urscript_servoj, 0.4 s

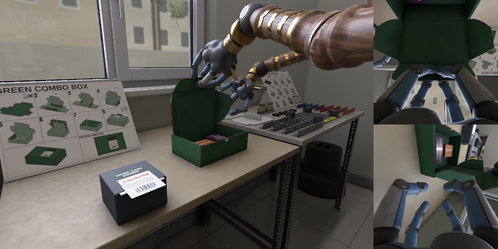R joints 53 44 -93 65 106 -59 -51, 684 -138 899, 6 80 -59, 70 39 60, 60, tips 0 -40 179, 39 1 179, 0 40 179, -40 0 179. L joints -27 -8 -1 117 -25 -62 -15, 640 66 1023, 79 1 -62, -44 70 -55, 4, tips 0 9 176, 11 -1 178, -1 -14 178, -12 -3 179. Torso joints 578. Base. Camera 57 583 1067, 76 -59 -26, -62 -79 -1
servoj([0.9296, 0.7709, -1.6161, 1.1296, 1.8501, -1.0331, -0.8823]) # right
rq_move(177) # right
set_thumb([0.000, -0.040, 0.179]) # right
set_index([0.039, 0.001, 0.179]) # right
set_middle([0.000, 0.040, 0.179]) # right
set_ring([-0.040, 0.000, 0.179]) # right
servoj([-0.4692, -0.1472, -0.0111, 2.0406, -0.4318, -1.0904, -0.2605]) # left
rq_move(250) # left
set_thumb([0.000, 0.009, 0.176]) # left
set_index([0.011, -0.001, 0.178]) # left
set_middle([-0.001, -0.014, 0.178]) # left
set_ring([-0.012, -0.003, 0.179]) # left
set_torso([0.578])
set_base([0.000, 0.000, 0.0000])

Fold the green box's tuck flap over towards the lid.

rq_move(176) # right
set_index([0.040, 0.001, 0.179]) # right
servoj([-0.4854, -0.2397, -0.0349, 1.8717, -0.8717, -0.6746, 0.1548]) # left
rq_move(255) # left
set_thumb([0.000, 0.004, 0.172]) # left
set_index([-0.004, 0.000, 0.169]) # left
set_middle([0.002, 0.000, 0.170]) # left
set_ring([0.004, 0.004, 0.169]) # left
